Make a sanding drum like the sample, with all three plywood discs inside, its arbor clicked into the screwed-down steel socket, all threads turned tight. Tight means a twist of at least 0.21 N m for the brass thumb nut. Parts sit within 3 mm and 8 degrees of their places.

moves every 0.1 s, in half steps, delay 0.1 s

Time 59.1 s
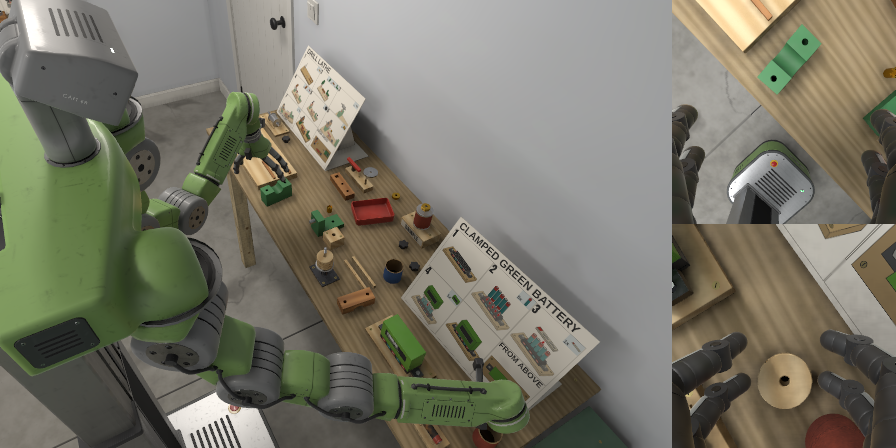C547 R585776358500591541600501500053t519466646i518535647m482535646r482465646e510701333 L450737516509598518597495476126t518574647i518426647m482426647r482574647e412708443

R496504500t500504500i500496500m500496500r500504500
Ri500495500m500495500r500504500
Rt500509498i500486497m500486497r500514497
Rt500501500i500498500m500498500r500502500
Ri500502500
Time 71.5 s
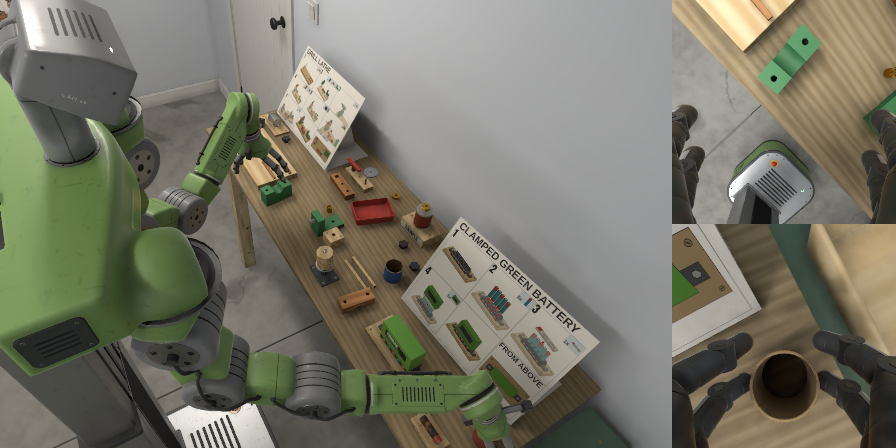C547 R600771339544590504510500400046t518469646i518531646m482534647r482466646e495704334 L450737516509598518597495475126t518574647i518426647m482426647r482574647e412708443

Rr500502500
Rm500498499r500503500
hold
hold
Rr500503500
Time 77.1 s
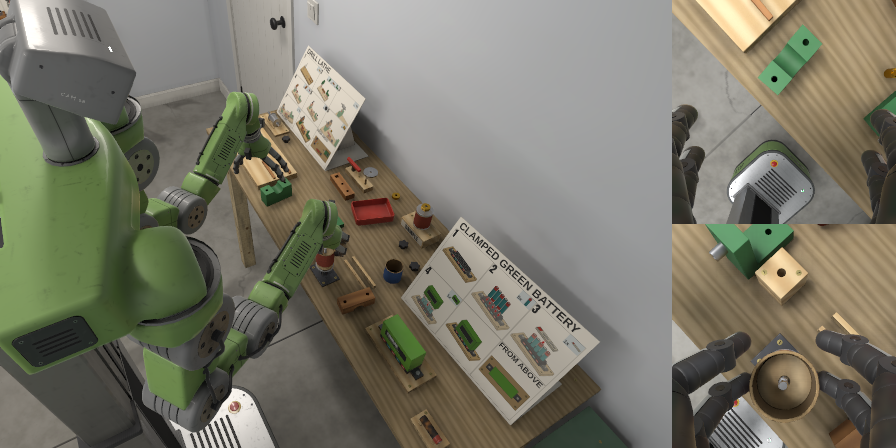C547 R502756458509590543598501478049t519468647i518532646m482533647r482467646e463702362 L450737517510598518597495475126t518574647i518426647m482426647r482574647e412708443

R500514496
hold
hold
hold
Rt500498501i500502501m500502501r500498501
Rt500488503i500512503m500512503r500488503
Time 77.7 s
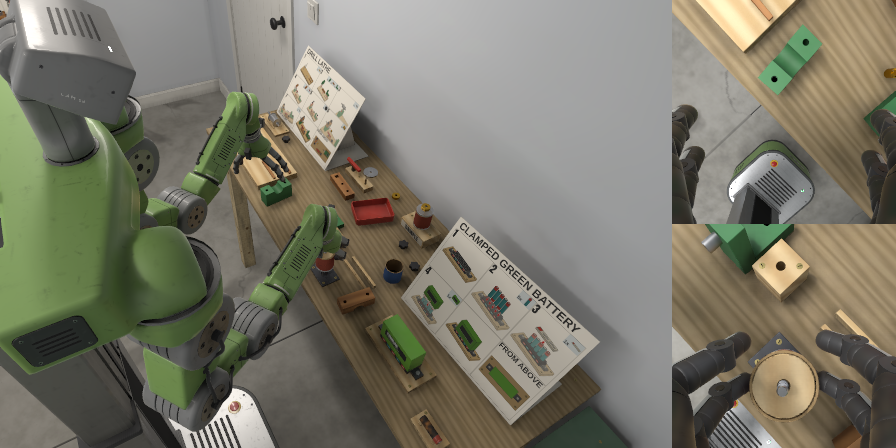C547 R502759458509590543598501478049t519468647i518532646m482533647r482467646e463704362 L450737517510598518597495475126t518574647i518426647m482426647r482574647e412708443

Rt500473503i500527503m500527503r500474503
Rt500467500i500535500m500532500r500466500
Rt500474498i500530497m500530497r500471497
Rt500485497
Rt500491498
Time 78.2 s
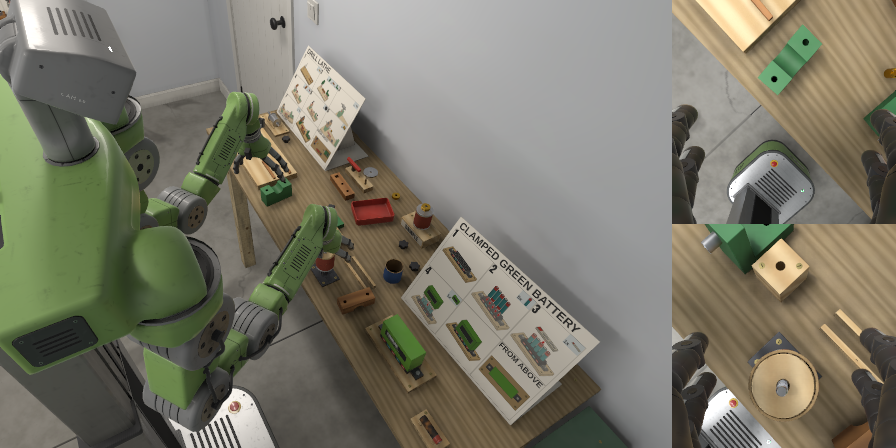C547 R502759458509590543598501478123t519431648i518570648m482569648r482431648e463704362 L450737517510598518597495475126t518574647i518426647m482426647r482574647e412708443

Rt500495498r500497499
hold
R500488498t500511500i500495500m500495500r500505500
R500472496t500514500i500489500m500489500r500511500
R507448491500504500500t500512500i500489500m500489500r500511500
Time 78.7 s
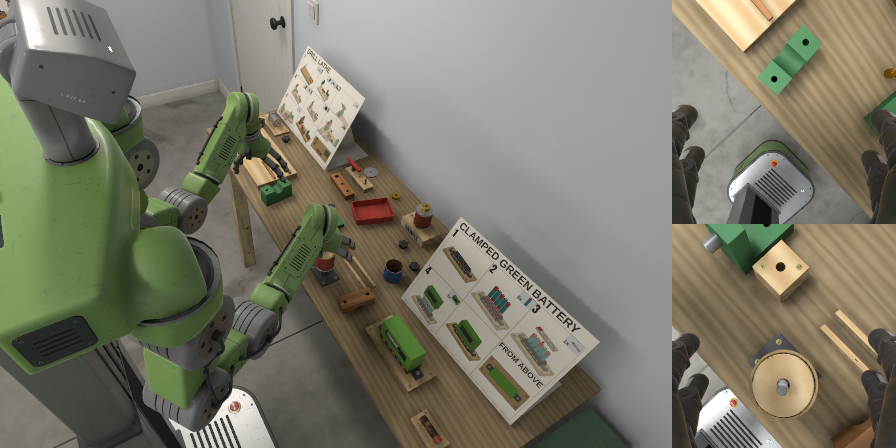C547 R502757458509590543598501478123t519432647i518571647m482571647r482430647e463703362 L450737517510598518597495475126t518574647i518426647m482426647r482574647e412708443

R522428482500508500500t500507499i500490499m500490499r500511499
R545428469500516500500t500505500i500490500m500490500r500511500
R568452451498524500500t500505500i500489500m500490500r500511500
R580476438498530500500t500505500i500489500m500489500r500510500
R584490432498532500500t500506500i500496500m500497500r500504500
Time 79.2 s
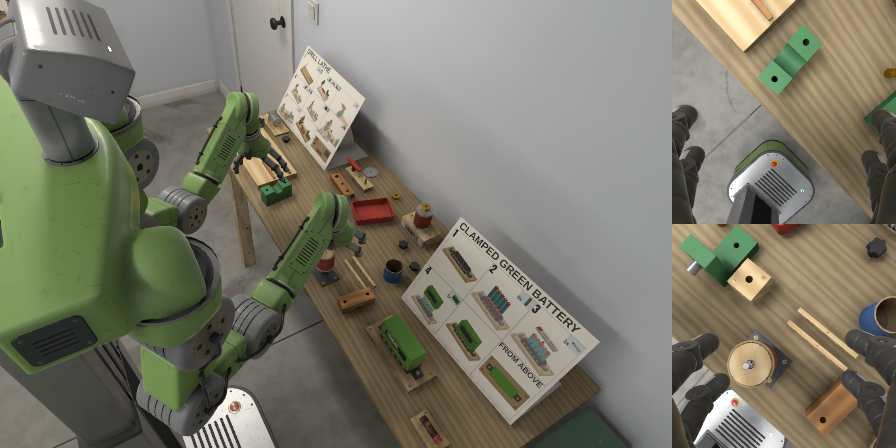C547 R512744451514590541594501465093t519444647i518553647m482554647r482448647e464699360 L450737517510598518597495475126t518574647i518426647m482426647r482574647e412708443

R581494428498532500500t500507500i500496500m500496500r500504500
R577496424498532500500t500499500i500496500m500496500r500505500
R575494422500532498500t500507501i500481499m500481499r500519499
R570496419500534498500t500501500i500499500m500498500r500501500
R566496415498534498500t500506500i500496500m500495500r500504500
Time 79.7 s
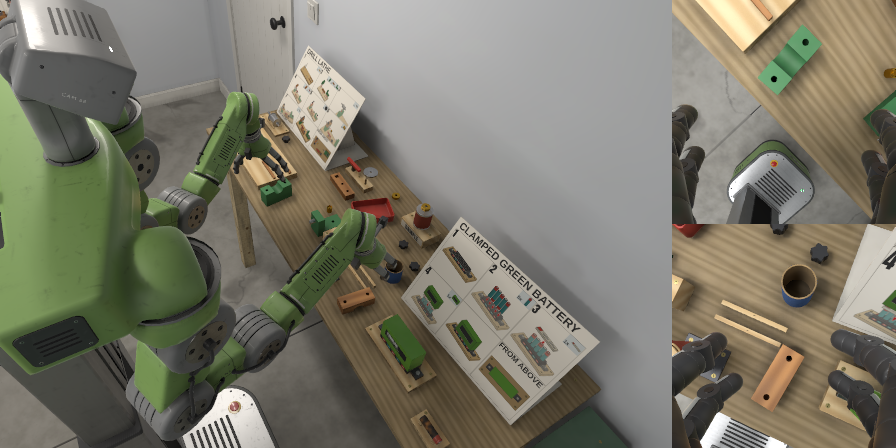C547 R533742432525590535580501441072t519451647i518540647m482540647r482461646e467698354 L450737517510598518597495475126t518574647i518426647m482426647r482574647e412708443

R564496411498534500500t500501499i500508500m500508500r500491500
R562496410498534500500
R557496406498534500500e502508480
R549496409498534498500
R542496412498532498500
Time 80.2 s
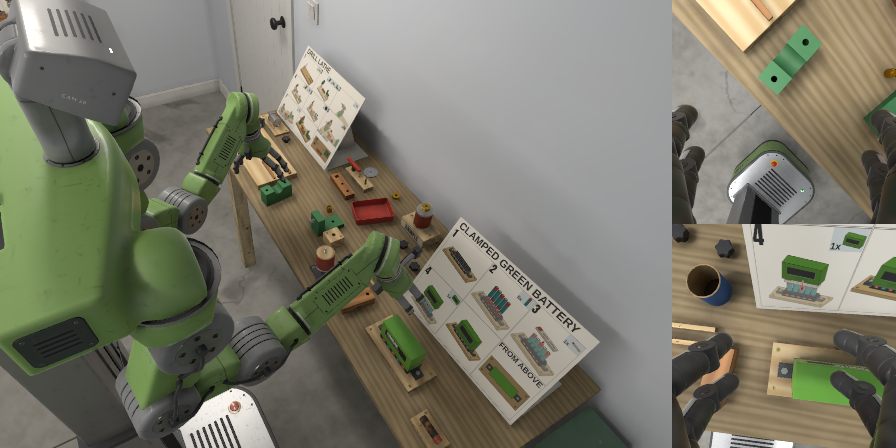C547 R549741409533591526559501419077t519454646i518546647m482547647r482454647e467699348 L450737517510598518597495476126t518574647i518426647m482426647r482574647e412708443

R535494424500526498500
R524498439500520500500
R514498462498514500500
hold
Re502516502
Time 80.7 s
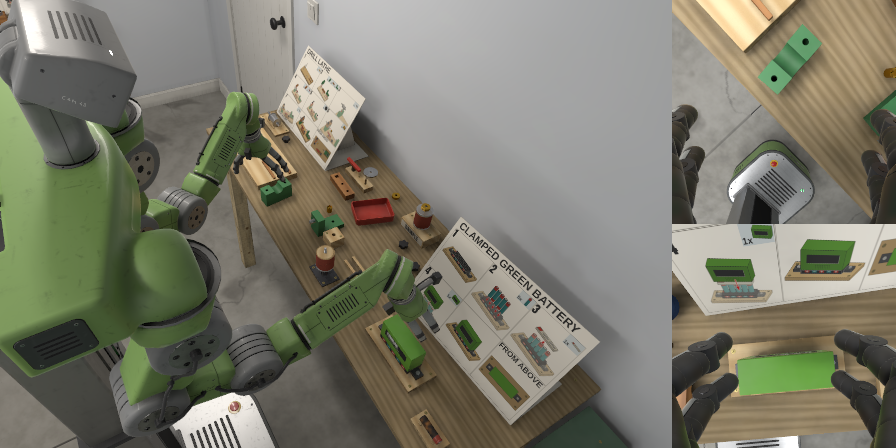C547 R556741394538591518543500410077t519454646i518546647m482547647r482453647e467699344 L450737516510598518597495475126t518574647i518426647m482426647r482574647e412708443

R498500498
hold
hold
B501501500
B502505500
B505511500
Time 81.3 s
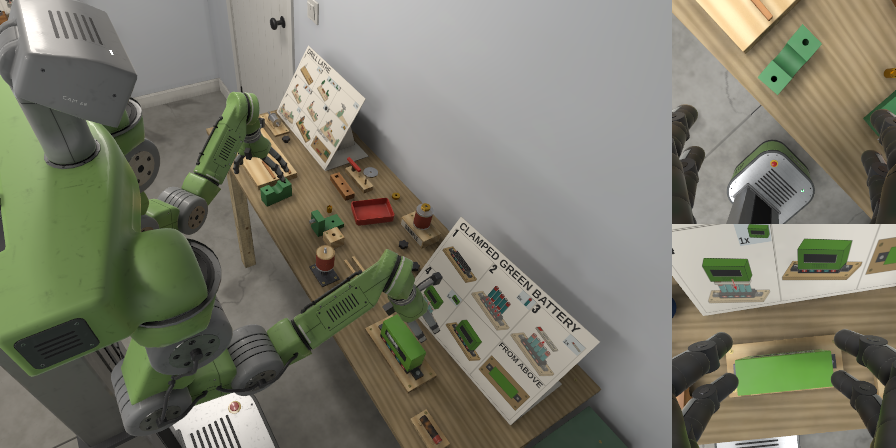C547 R556741394538591518543500410077t519454646i518546647m482547647r482453647e467700344 L450737517510598518597495475126t518574647i518426647m482426647r482574647e412708443

B507518500
B510525499
B512531499
B515536499
B517541500
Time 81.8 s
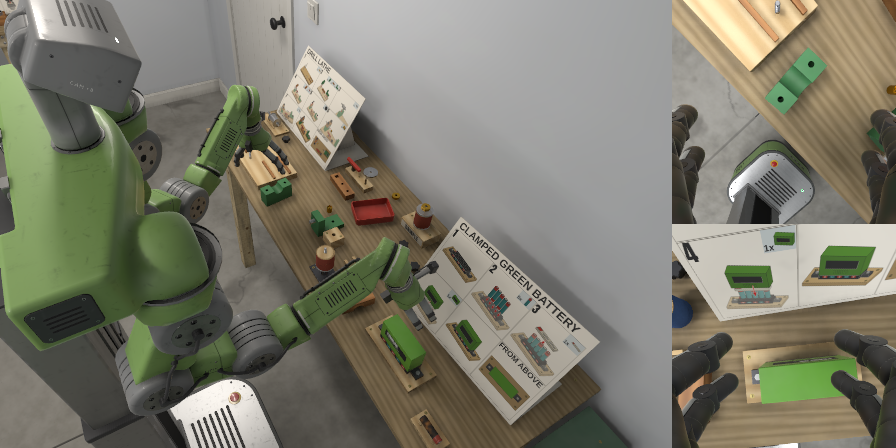C547 R554741404538591518543500410077t519454646i518546647m482547647r482453647e466700355 L449737527509598518597495475126t518574647i518426647m482426647r482574647e411708454

B519546500
R498498500 B521551499
B523555499
B524559499
B525562499
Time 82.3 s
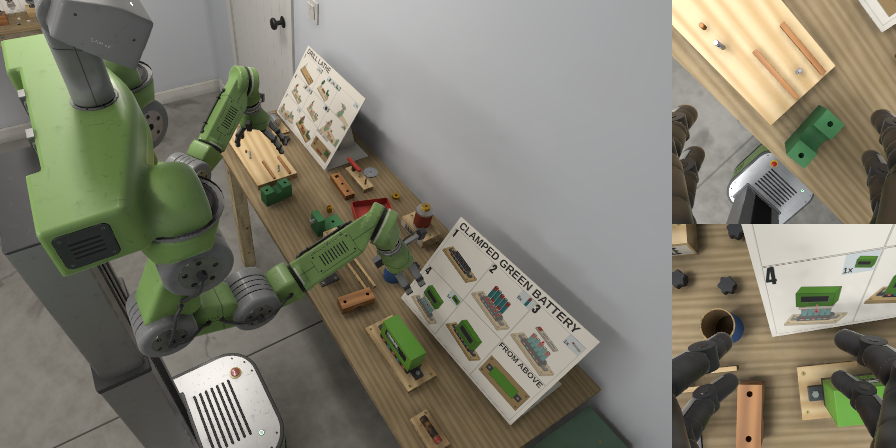C547 R551741429538591518543500410077t519454646i518546647m482547647r482453646e462700380 L446736552510598518597495475126t518574647i518426647m482426647r482574647e408708480

B527564499
B528566499
B528567499
B528568499
B528569499
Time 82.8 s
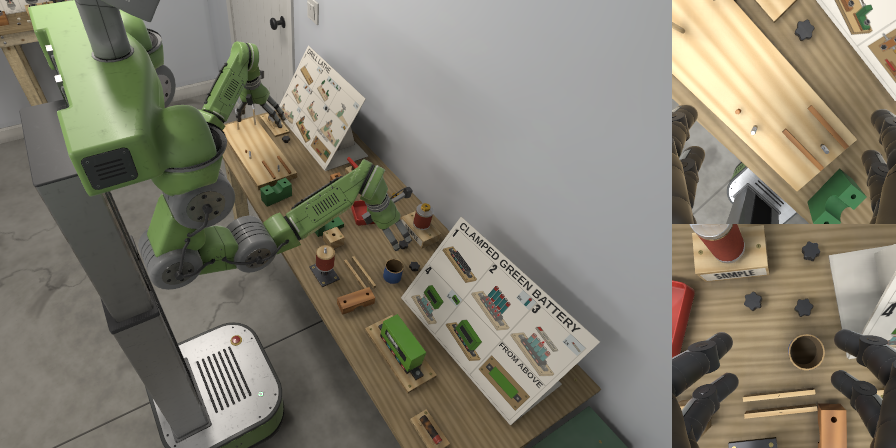C547 R547741464538591517542500409077t519454646i518546647m482547647r482453646e458700415 L442737588510598518597495475126t518574647i518426647m482426647r482574647e403708515

B528569499
B528568499
B528566499
B526563499
B525560499
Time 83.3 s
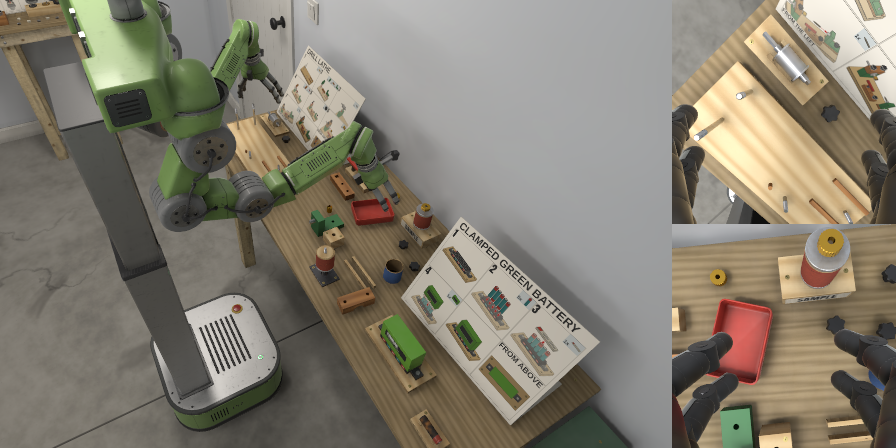C547 R542741501538591517542500409077t519454646i518546647m482547647r482453646e453700452 L438737625510598518597495474126t518574647i518426647m482426647r482574647e399708552

B524557499
B522554499
B520550499
B518545499
B517540499
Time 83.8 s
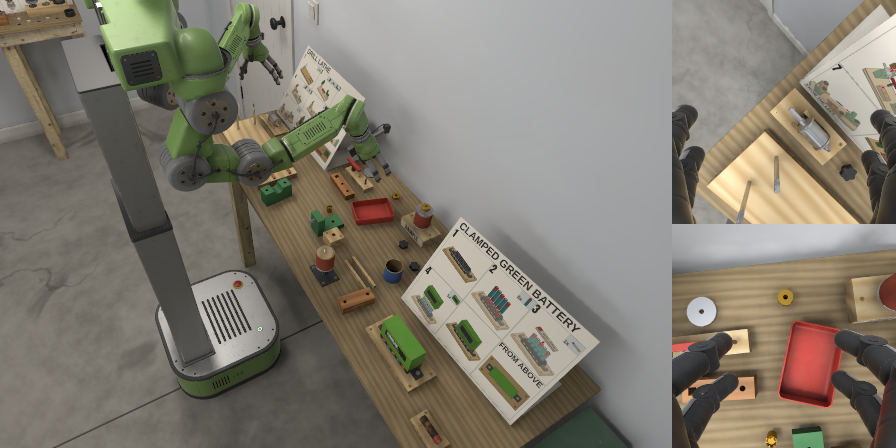C547 R538741532538591517542500409077t519454646i518546647m482547647r482453646e449700483 L435737656510598518596495474126t518574647i518426647m482426647r482574647e395708583

B514534499
B512529500
B509523500
B507517500
B504510499
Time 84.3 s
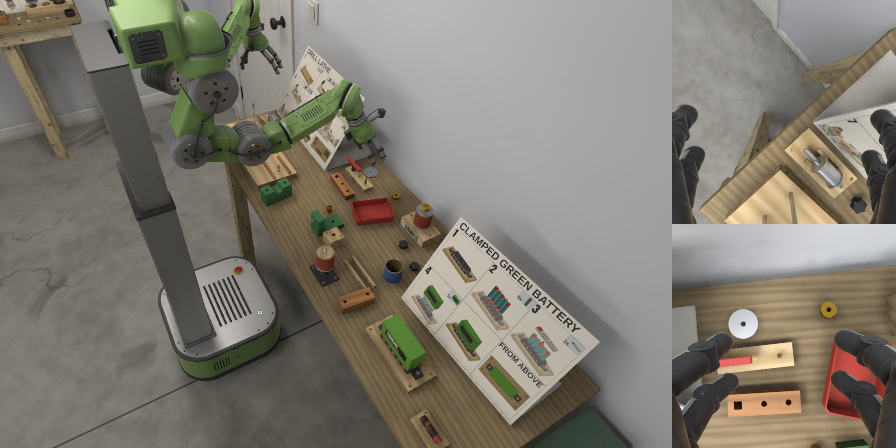C547 R536741550538591517542500409077t519454646i518546647m482547647r482453646e447700501 L433737674510598518596495474126t518574647i518426647m482426647r482574647e393708601

hold
hold
hold
hold
hold
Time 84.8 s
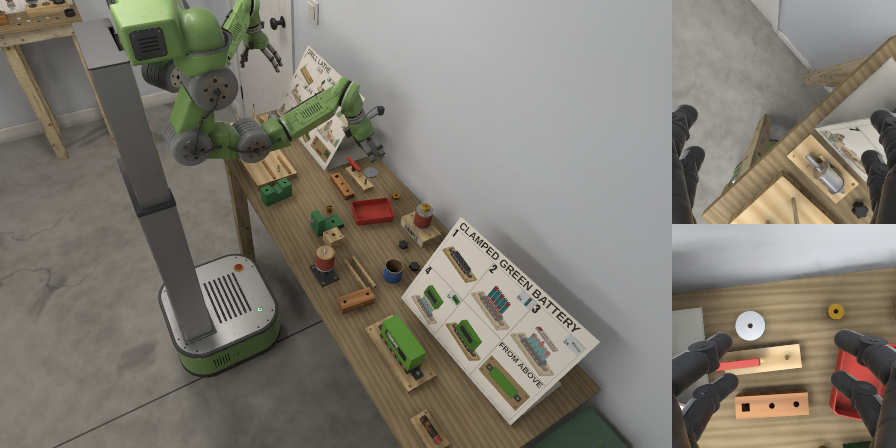C547 R536741552538591517541500409077t519454646i518546647m482547647r482453646e446700504 L433737676510598518596495474126t518574647i518426647m482426647r482574647e393708604

hold
R503510512497500506500t500504498i500497499m500497500r500504499e519484512
R508522523495502515500t500509492i500491491m500491492r500509491e539476526
R513532535492504523500t500512488i500488487m500488488r500512487e558474541
R514540541491504527500t500507491i500495493m500490486r500505493e569478550
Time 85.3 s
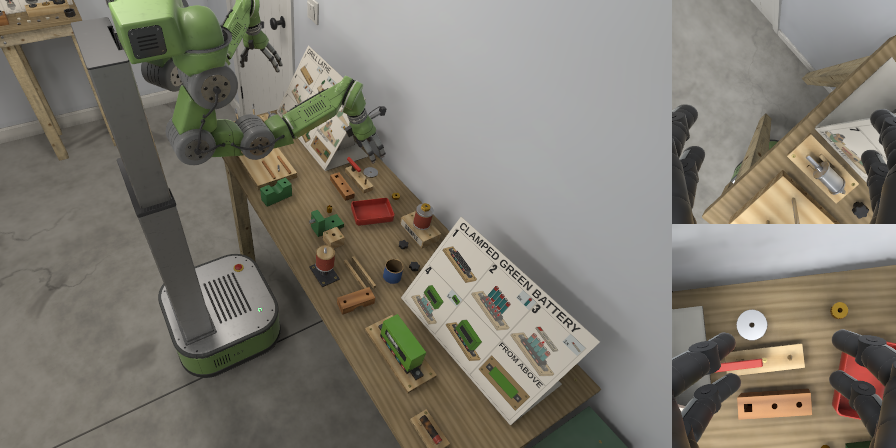C547 R537743554534593515541500409068t518458644i518542644m482543645r482458644e450697506 L432737677510598518596495474126t518574647i518426647m482426647r482574647e393707603

R515542547491504527500i500496493m500497493r500504493e574476555
R515546549490504525500m500499496e572474557
R513552547490504523500e570478556 Le500498502
R508556541492502521500t500501498
R505562532492502517500t500502501i500497499m500497499r500503499
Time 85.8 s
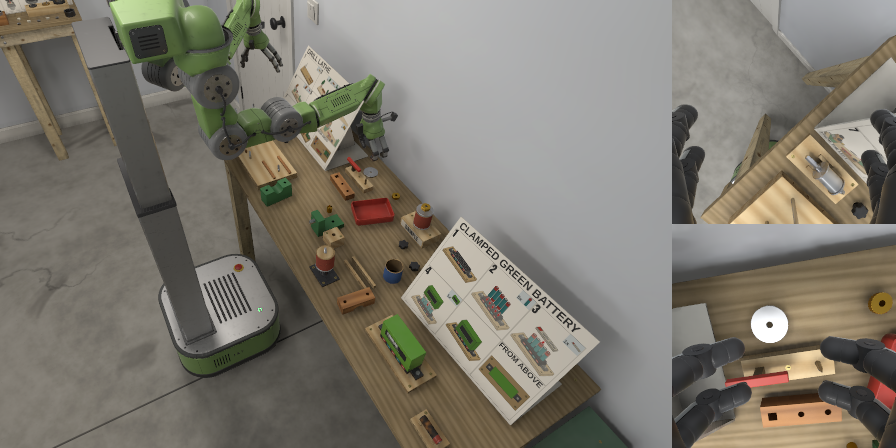C547 R540755566512599506537501407052t518465635i518533633m482533632r482467632e468691520 L433737677510598518596495474126t518574647i518426647m482426647r482574647e393707603

R504564524493502513500t500503501i500494498m500493498r500506498
R503558512495502509500t500501498i500501500m500500501r500499500
R500544504498500504500m500502501
R500524498
Rr500499500
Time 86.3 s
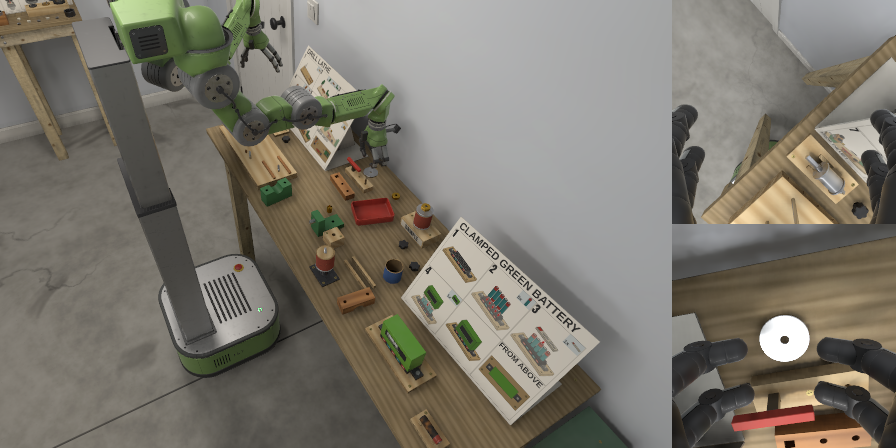C547 R541770571500600499536499407048t518467633i518531632m482531632r482468632e480689529 L433737677510598518596495474126t518574647i518426647m482426647r482574647e393707603

hold
hold
R498514498500500500500
R500532498
R500546496
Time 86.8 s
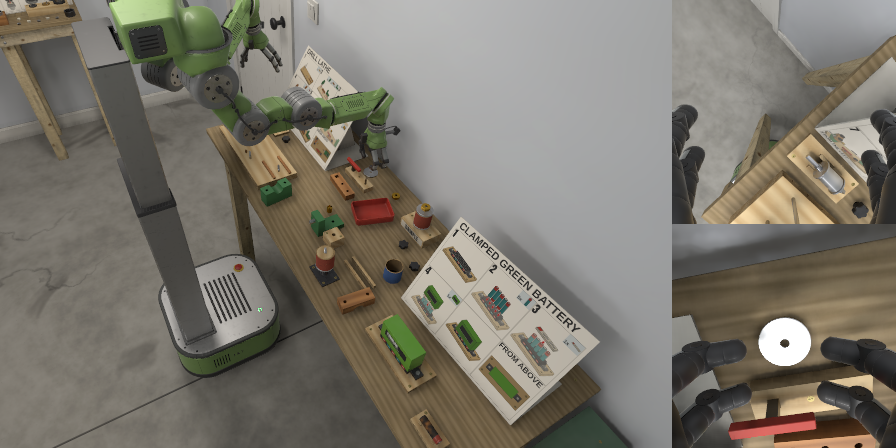C547 R541772571500600500536500407050t518467632i518533632m482532632r482467632e480690529 L432737676510598518596495474126t518574647i518426647m482426647r482574647e393707603

R500550496
R498544496
R498528496
R498512496
hold
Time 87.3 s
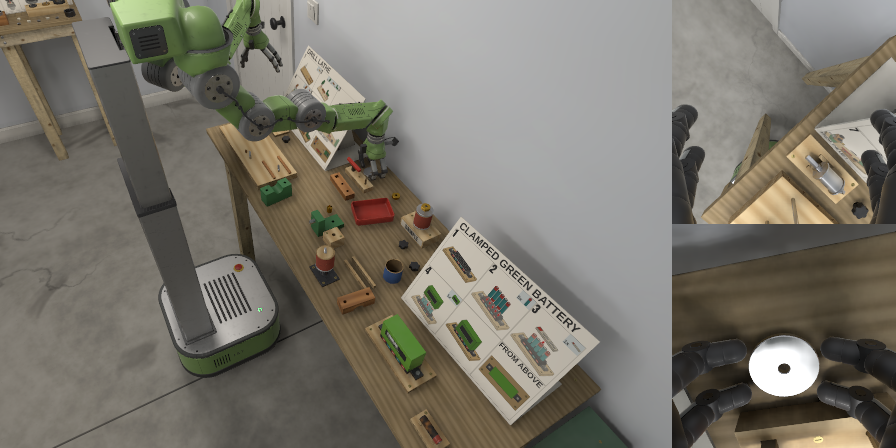C547 R541783571499600499536499407050t518467632i518533632m482532632r482467632e482692530 L433737677510598518596495474126t518574647i518426647m482426647r482574647e393707603

hold
Rt500503499i500497499m500498499r500503499
R498498498t500505499i500495499m500496499r500505499
hold
Ri500497499m500497499r500505499
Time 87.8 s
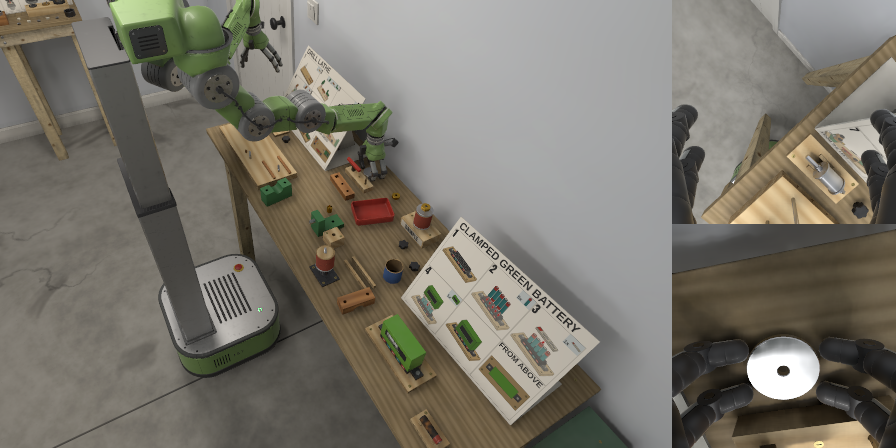C547 R541784571500600499536499407045t518470631i518531631m482531631r482469631e482693530 L433737676510598518596495474126t518574647i518426647m482426647r482574647e393707603

Rt500503499r500501499
Rt500505498i500494498m500494498r500505498
Rt500508497i500489496m500489496r500510496
Rt500511496i500484493m500483493r500515494
Rt500512496
Rt500510496i500486494m500486494r500513495
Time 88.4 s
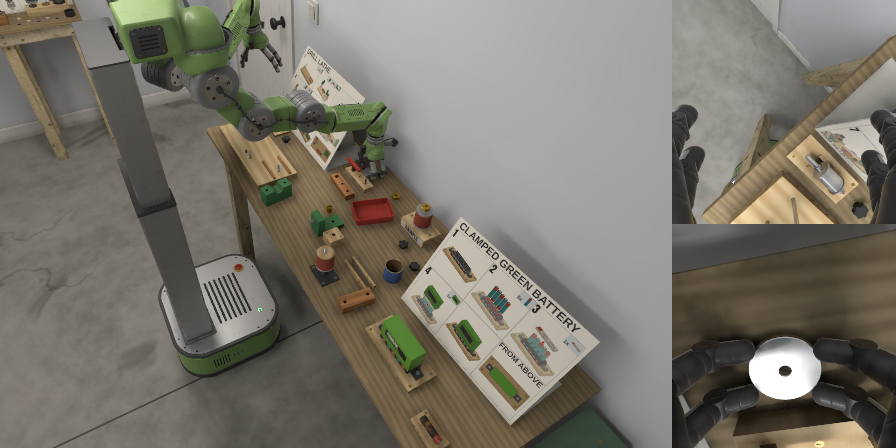C547 R541784571500600499536500407039t519473631i518528630m482528631r482473630e482693530 L433737676510598518596495474126t518574647i518426647m482426647r482574647e393707603

Rt500508497i500489496m500489496r500510496
Rt500507497i500490496r500509496
hold
Rm500490496
R498490498i500491497r500508497e498508498 Le502498502
R498480498
R498464498
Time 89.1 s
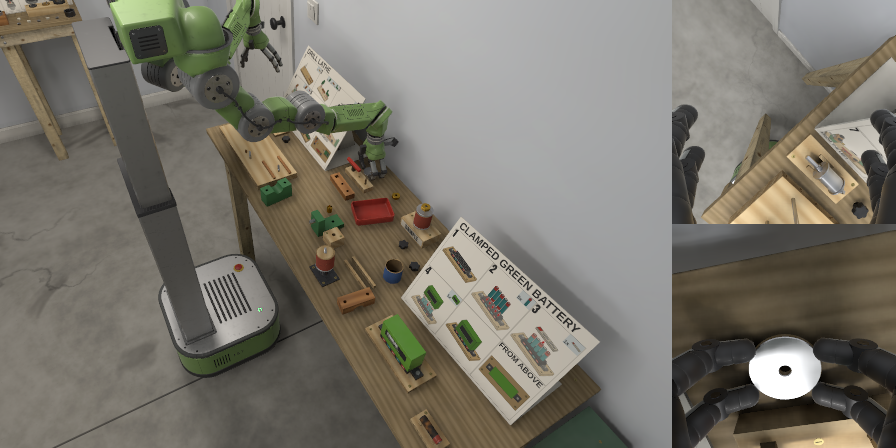C547 R541783571500600499536499407038t519474631i518528630m482528631r482473630e482693530 L433737677510598518596495474126t518574647i518426647m482426647r482574647e393707603

R498450496
R499426486504502496500
R499408472507504489500i500489496m500489496r500510496e460504460
R500412442510506483500t499508496i500488495m500487495r500511495
R500430414512510479500r500512495
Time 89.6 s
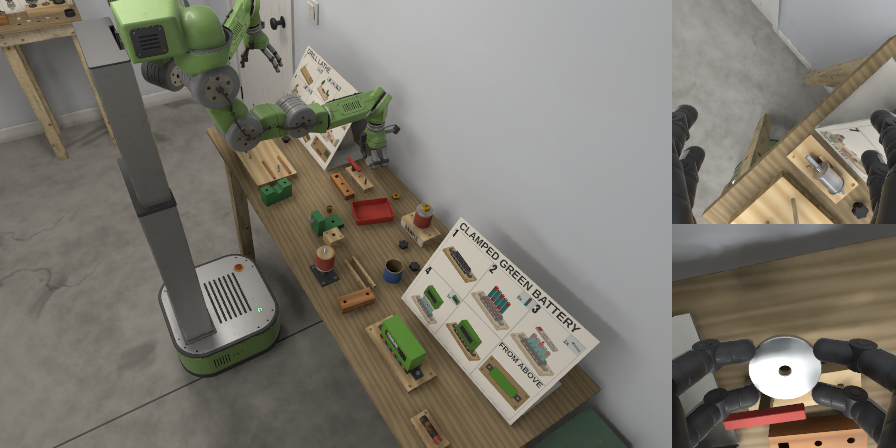C547 R542766568506600503535501406038t519474631i518528630m482528631r482473630e475693525 L433737677510598518596495474126t518574647i518426647m482426647r482574647e393707603

R502456393512514479500
R507472385512516477500t500509496r500511495
R511486382508516479500
R511488382504518482500
R515486384502518484500
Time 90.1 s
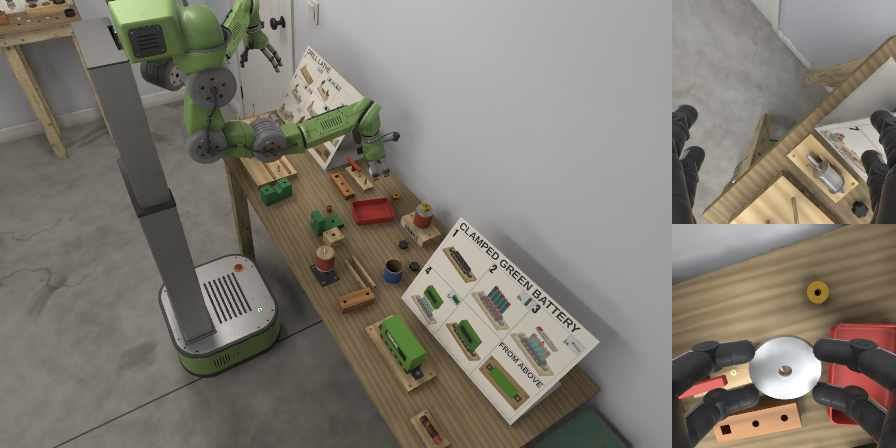C547 R543757541526596511523505403038t518473631i518528630m482528631r482473630e457701506 L432737676510598518596495474126t518574647i518426647m482426647r482574647e393706603

R515486386501520486500
R515484384499520488500
R515484384497520490500e484510475
R515484384495520494500e494506478
R513484386496520498500e502502482
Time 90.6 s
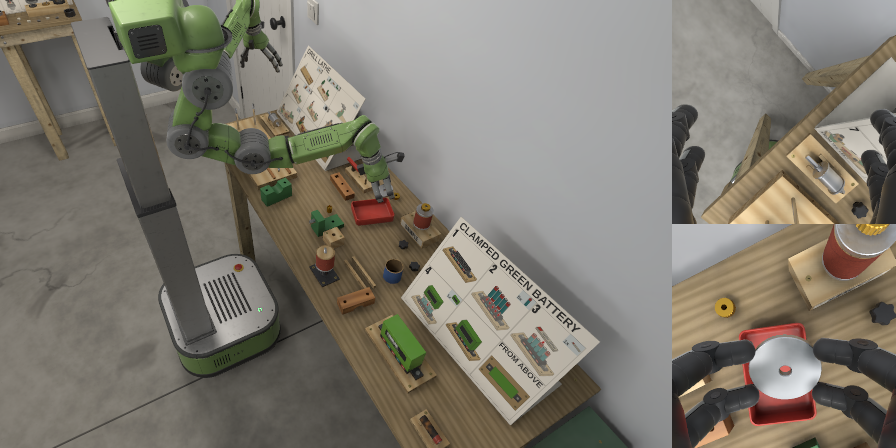C547 R547753512537593506507503400038t518473631i518528630m482528631r482473630e448704497 L433737676510598518596495474126t518574647i518426647m482426647r482574647e393707603

R507482387496520500500
R499484386494520501500t500508497i500490496m500489496r500510496
R487484387494520503500i500489495m500488495r500511495
R477482388497518506500t500509496i500488495m500487495
R465482393497518508500
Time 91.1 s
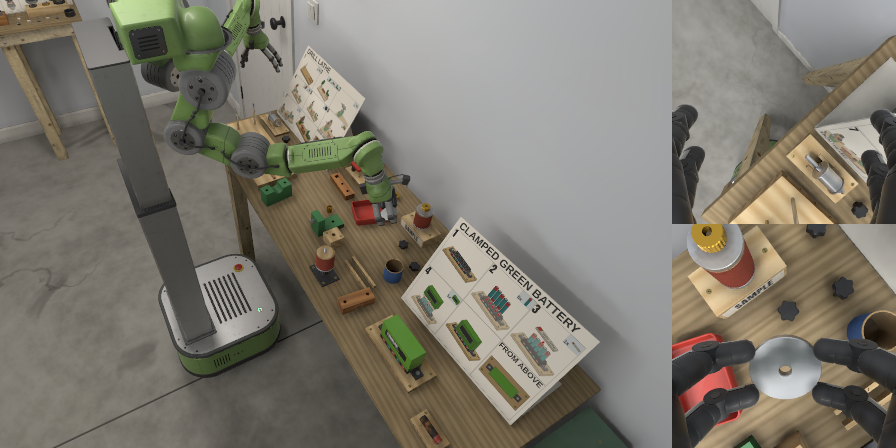C547 R547749483536593497490500401038t518473631i518528630m482528631r482473630e448703492 L433737676510598518596495474126t518574647i518426647m482426647r482574647e393707603

R452484396497520508500
R439484406497520508500
R427484413499518510500
R418486426499518510500
R416486438499518510500
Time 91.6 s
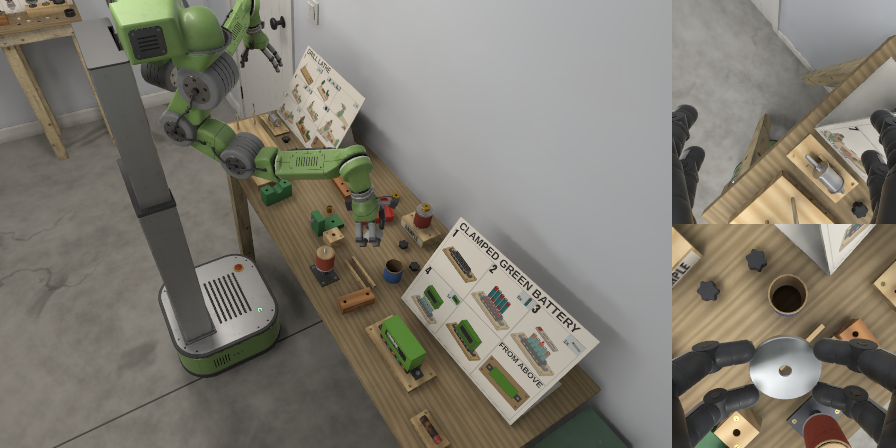C547 R532745458528595491474498403038t518473631i518528630m482528631r482473630e444701488 L433737676510598518596495474126t518574647i518426647m482426647r482574647e393707603

R427490457501514510500
R445492473501508510500
R471496489
hold
Rt500506497i500492497m500491497r500508497
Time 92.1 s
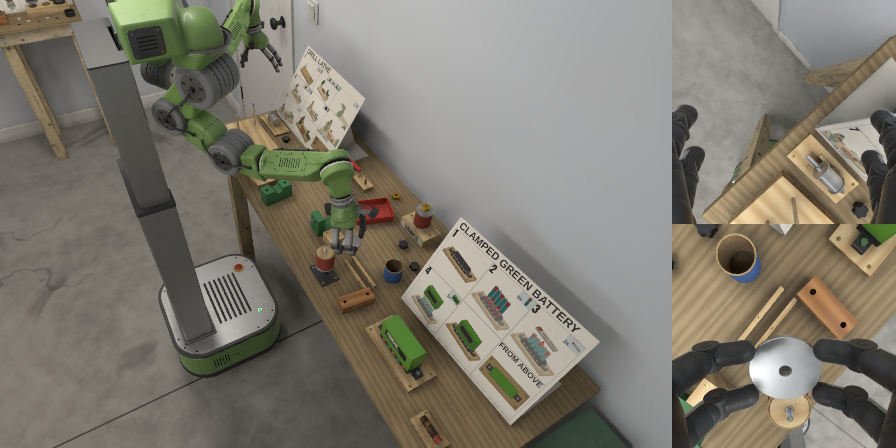C547 R519743450522597489466497406038t518473631i518528630m482528631r482473630e437698489 L433737676510598518596495474126t518574647i518426647m482426647r482574647e393707603

hold
hold
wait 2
R496500500
hold
hold
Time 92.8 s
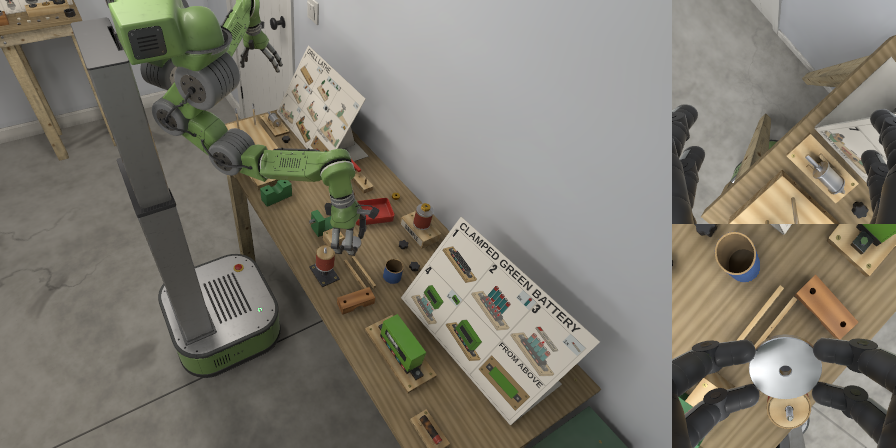C547 R518743450521597489466497406038t518473631i518528630m482528631r482473630e437698489 L433737676510598518596495474126t518574647i518426647m482426647r482574647e393707603

hold
B497502500
B487510501
R496498498 B474520502
B463528503
B459531503
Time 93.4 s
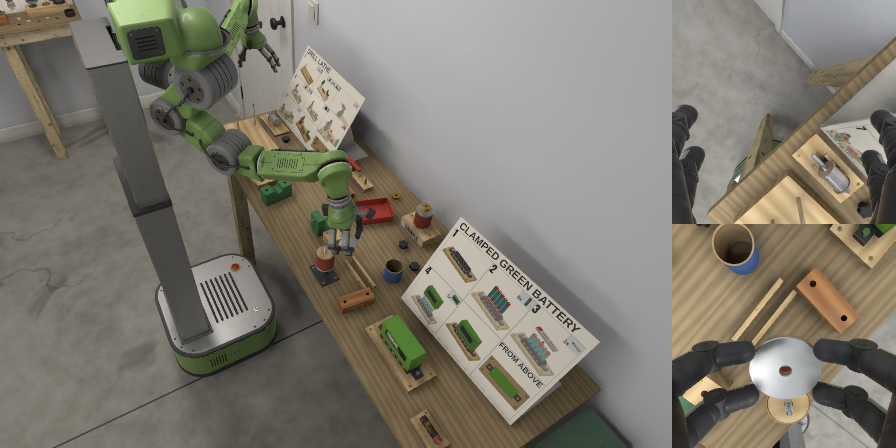C547 R515745451520597489467496406038t518473631i518528630m482528631r482473630e431698490 L428737677509598518596496474126t518574647i518426647m482426647r482574647e386707604

B460530503
B468524503
B481514502
hold
hold
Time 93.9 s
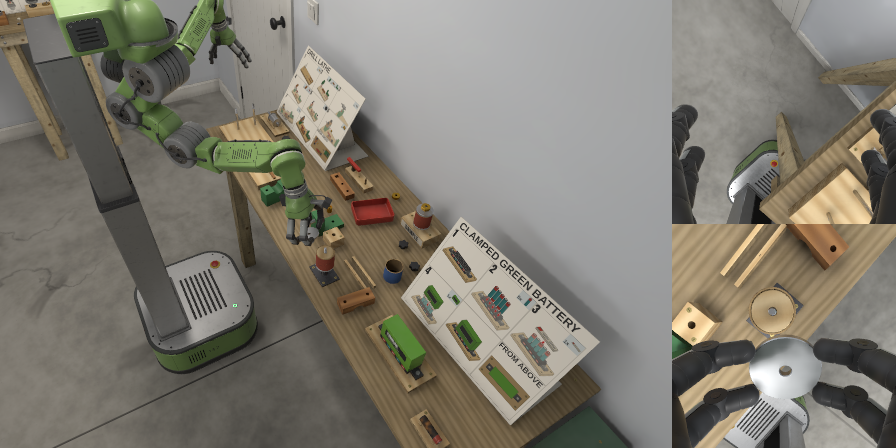C547 R489742456523597489468497405038t518473631i518528630m482528631r482473630e410699494 L400736681511598518597494475126t518574647i518426647m482426647r482574647e364707607

hold
hold
hold
hold
hold
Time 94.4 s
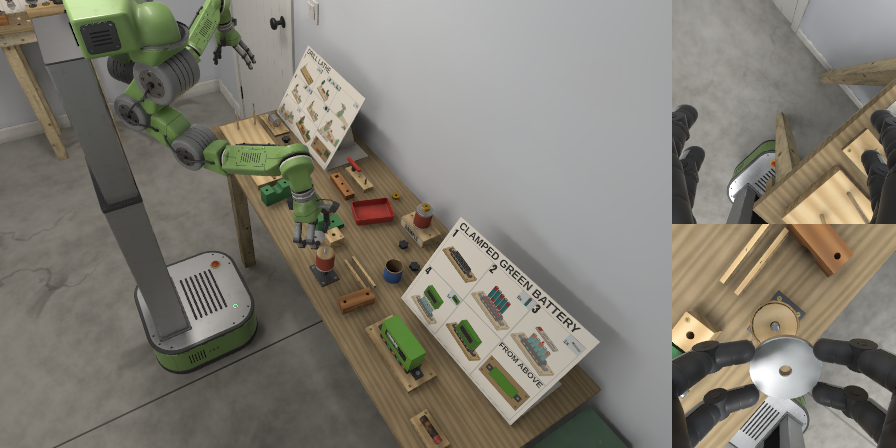C547 R493744455521597489468496405038t518473631i518528630m482528631r482473630e410698494 L405737680509598518597496475126t518574647i518426647m482426647r482574647e365707607

hold
hold
hold
R513502493500500502500
R521502490502500504500e535510485 Le500498500
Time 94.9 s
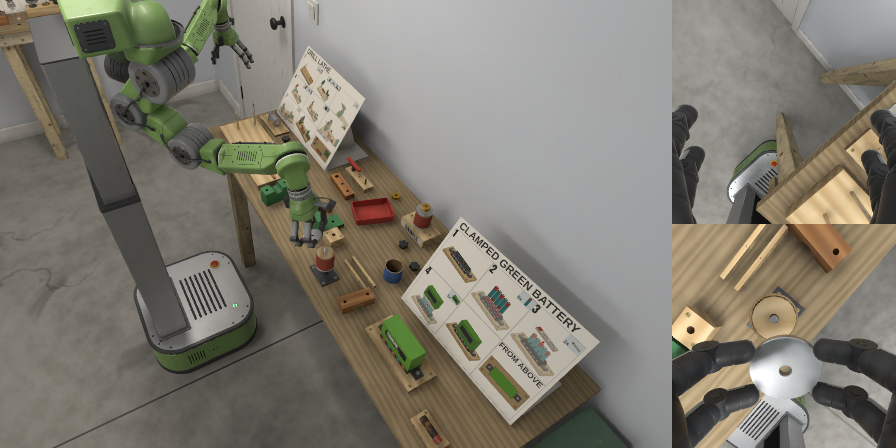C547 R492743456521597489468496405038t518473631i518528630m482528631r482473630e410698494 L404737681510598518597495475126t518574647i518426647m482426647r482574647e365707607

R525506490505500508500e548508479
R520512496507500513500m500490496e550504479 Le500498500
R501516508508500517500t500507497i500491497e535500487 Le500496500
R482522518508500519500t500506497i500492497e518506494 Le500496500
R474520519510500519500e514502497
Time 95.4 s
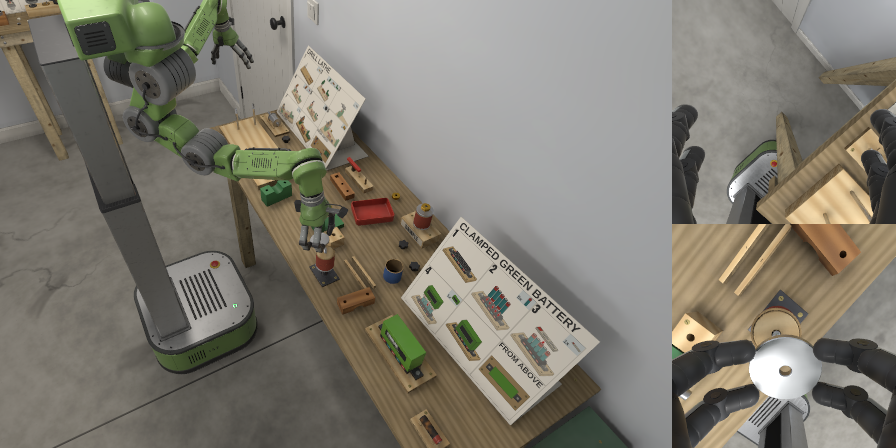C547 R496746455512599494468498405038t518473631i518528630m482528631r482473630e420700489 L403737680510598518597495475126t518574647i518426647m482426647r482574647e365706607

R477512514510500519500e519494492
R487504507507500513500t500507497i500491497m500489496r500509496e514490495 Le502506504
Rt500506498i500492498m500490496r500508497e510496497 Le502506504
hold
hold
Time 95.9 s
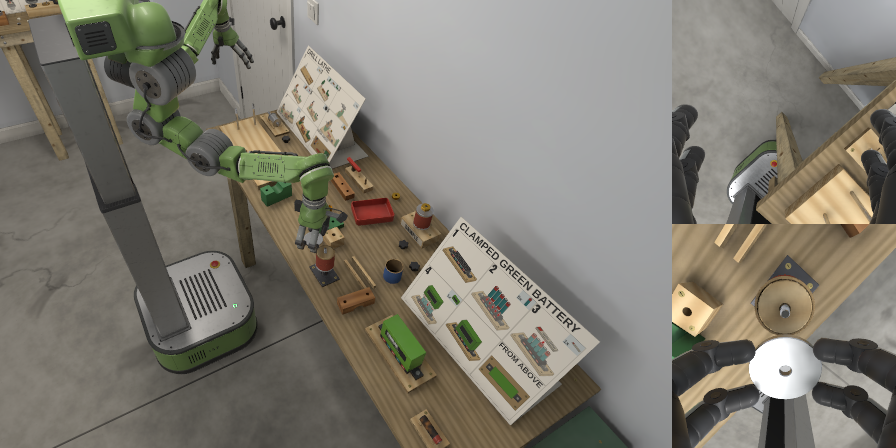C547 R492749458499600500468500405038t519474631i518528631m482528631r482473630e423699488 L403737681510598518597495475126t518574647i518426647m482426647r482574647e365707607

R516504494
R531508489
R543508484m500491496
R539510484t500507497i500491497m500490496
R525512490i500490496m500489495r500510496
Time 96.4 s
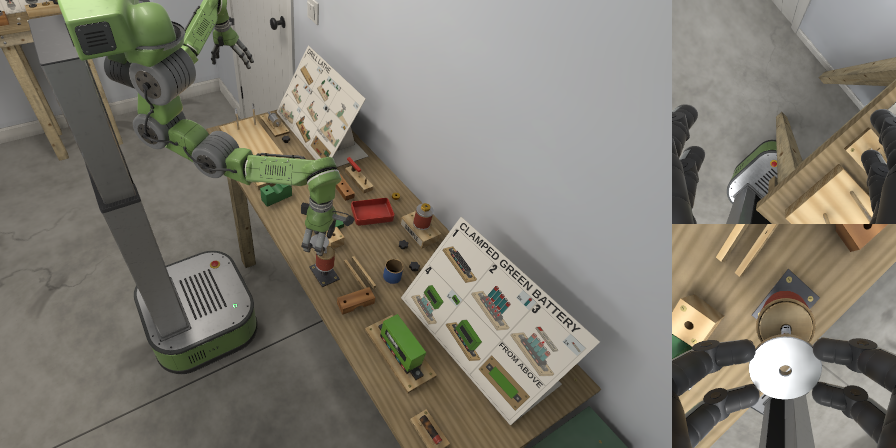C547 R498751457499600500468500405038t519474631i518528631m482528631r482473630e428699486 L403737681510598518597495475126t518574647i518426647m482426647r482574647e365707607

R508516497t500508497i500489496m500487495r500511496
R496520500t500507497i500491497m500489496r500509497
R494524501t500506497i500493497m500492497r500507497
R496524500
R500522500
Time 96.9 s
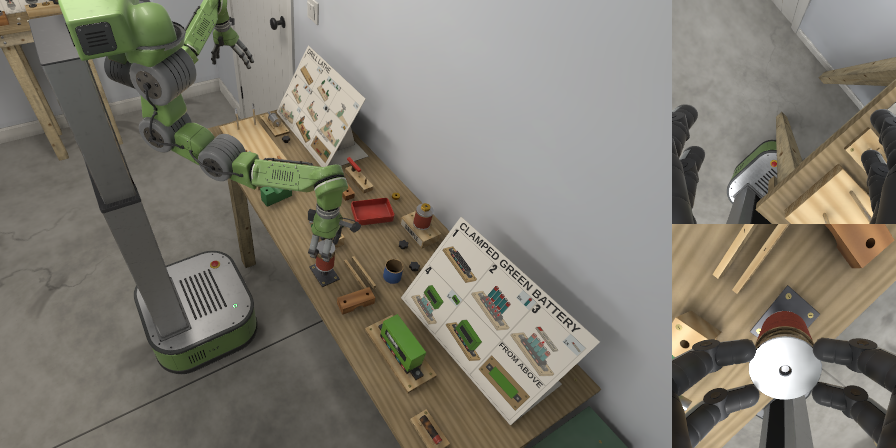C547 R501755455499600500468500405038t519474631i518528631m482528631r482473630e431700485 L403737681510598518597495475126t518574647i518426647m482426647r482574647e365707607

R500512498i500491497m500490496r500508497
Ri500492497m500491496r500507497
Ri500491497m500490496r500508497
Rt500507497i500490496m500489495r500510496
Rm500488495
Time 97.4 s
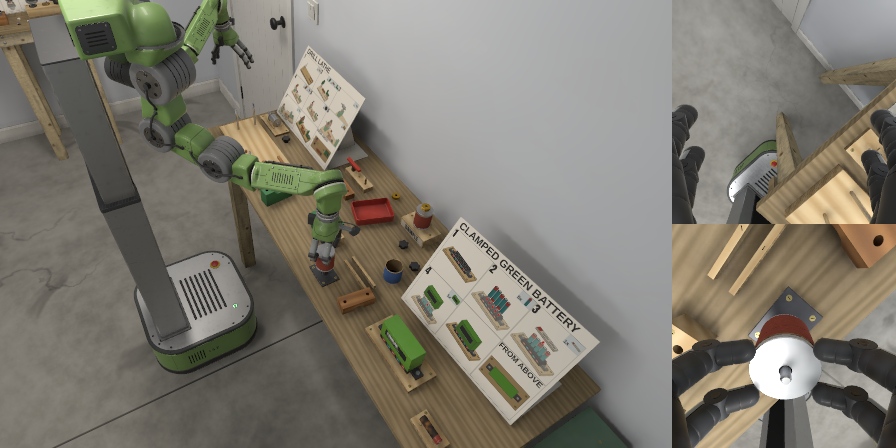C547 R501758455500600500468500405038t519474631i518528631m482528631r482473630e430702485 L403737681510598518597495475126t518574647i518426647m482426647r482574647e365707607

Rt500502502i500495503m500494502r500504503
Rt500487514i500512514m500511514r500487515
R498502500t500468517i500534517m500533517r500465518
Rt499457512i500543512m500543512r500457512
Rt499471503i500530503m500530503r500470503
Rt499484499
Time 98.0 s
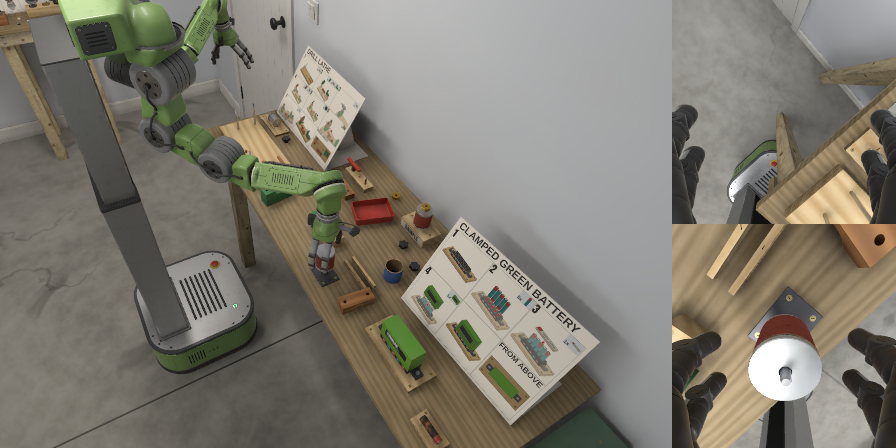C547 R501759455499600500468500405111t519437648i518564648m482564648r482436648e430702485 L404737681510598518597495475126t518574647i518426647m482426647r482574647e365707607

Rt500493499i500506499m500507499r500493499
Rt500497499
Rt500498499r500497499
R498496500t500504500i500497500m500497500r500502500
R500482500t500512500i500491500m500491500r500508500
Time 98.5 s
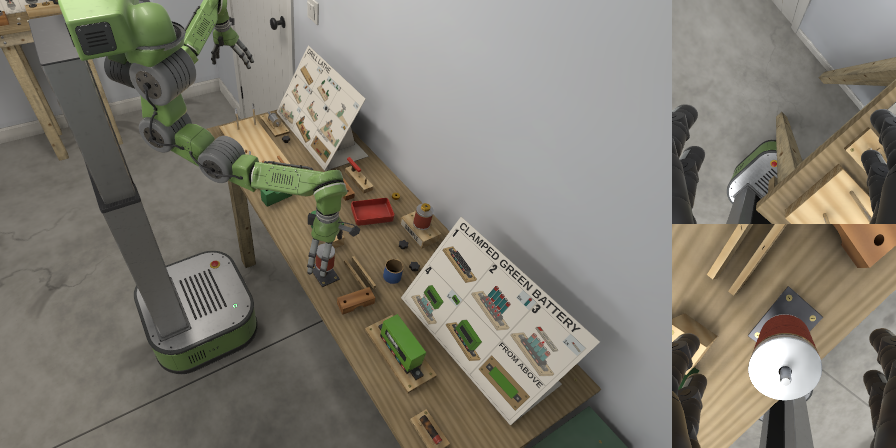C547 R501759455500600500468500405126t518427647i518574647m482574647r482426647e430702485 L403737681510598518597495475126t518574647i518426647m482426647r482574647e365707607

R500466502498498498500t500512500i500489500m500489500r500511500
R509454505497496492500t500509499i500490499m500490499r500510499
R519450512495494486500t500505499i500490499m500490499r500510499
R532456523494492480500t500504500i500490500m500489500r500511500
R545468532494490478500t500505500i500488500m500488500r500512500
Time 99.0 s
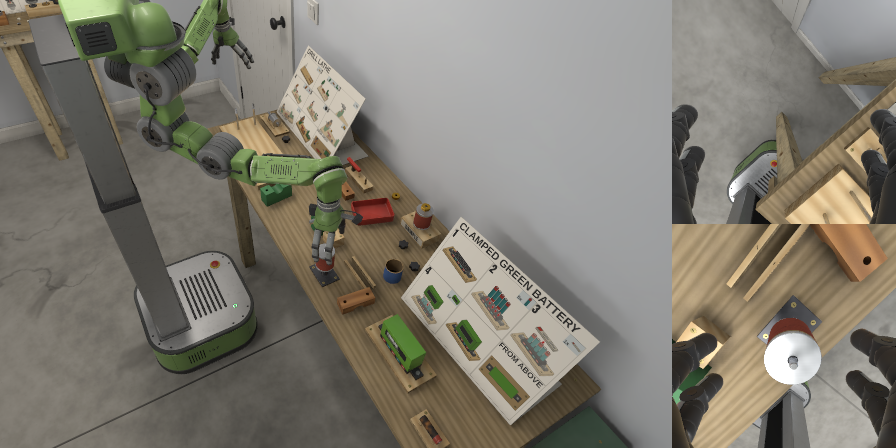C547 R504749457506600497471499404099t518442646i518557647m482558646r482442647e430699486 L403737680510598518597495475126t518574647i518426647m482426647r482574647e365707607

R556484539494488477500t500506500i500488500m500488500r500512500
R563498544494486478500t500507500i500489500m500488500r500512500
R567510550496484482500t500507500i500488500m500488500r500512500
R570512556498482484500t500508500i500488500m500488500r500512500
R566514560499482488500t500508500i500488500m500488500r500512500
